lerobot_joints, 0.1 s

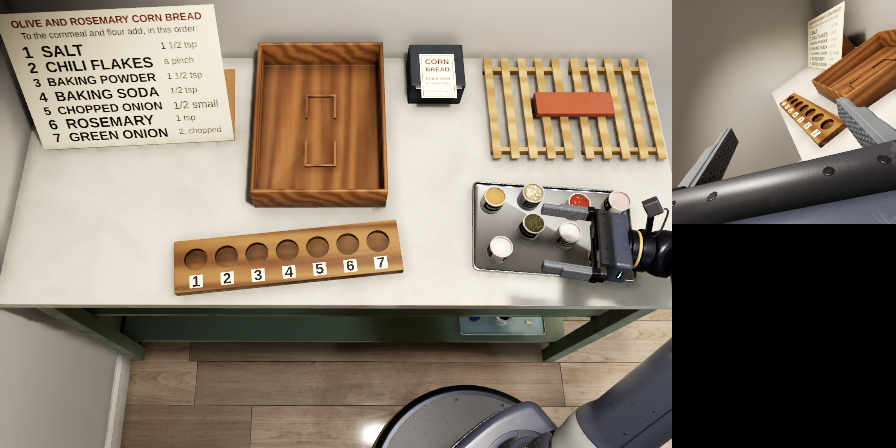R joints 73 35 99 69 105 59, 344 -240 252, 74 66 -7, 62 -73 -28, 110. Torso joints 512. Base. Camera 272 255 1202, 30 -22 -93, -61 -79 0
{"j1.pos": 73.0, "j2.pos": 35.0, "j3.pos": 99.1, "j4.pos": 69.4, "j5.pos": 104.6, "j6.pos": 58.9, "grip.pos": 100, "t1.pos": 512.4, "forward.pos": 0.0, "left.pos": 0.0, "turn_left.pos": 0.0}

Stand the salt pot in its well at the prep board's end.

{"j1.pos": 72.9, "j2.pos": 35.0, "j3.pos": 99.1, "j4.pos": 69.4, "j5.pos": 104.6, "j6.pos": 58.9, "grip.pos": 100, "t1.pos": 512.4, "forward.pos": -24.2, "left.pos": -41.3, "turn_left.pos": -1.0}
